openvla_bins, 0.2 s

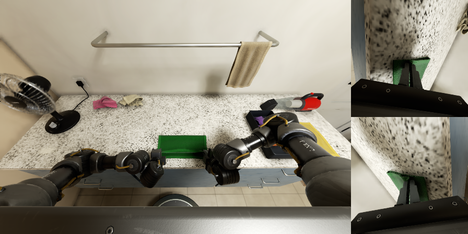R 171 204 669, -15 -11 98, -14 99 9, 4. L -94 205 672, -1 -10 99, -1 -99 -10, 4. Base. Head 0 50. Camera 920, 0 -64 -77

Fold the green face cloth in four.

128 128 128 128 128 128 5 128 128 128 128 128 128 6 128 128 128 128 128
